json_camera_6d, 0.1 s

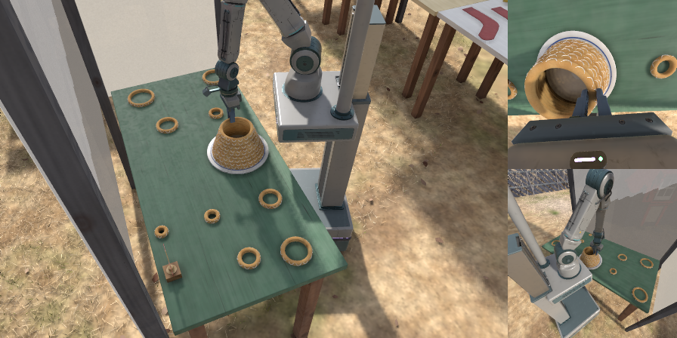R -91 -208 1612, 3 71 71, -36 -65 67, 15. Base. Camera 1207, 0 -66 -75
{"arm": {"position": [-0.091, -0.208, 1.612], "rotation": [-0.931, 0.280, -0.234, -0.363, -0.651, 0.667], "gripper": 0.015}, "base": [0.000, 0.000, 0.000]}

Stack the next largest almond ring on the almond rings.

{"arm": {"position": [-0.091, -0.207, 1.613], "rotation": [-0.932, 0.279, -0.233, -0.361, -0.651, 0.668], "gripper": 0.027}, "base": [0.000, 0.000, 0.000]}
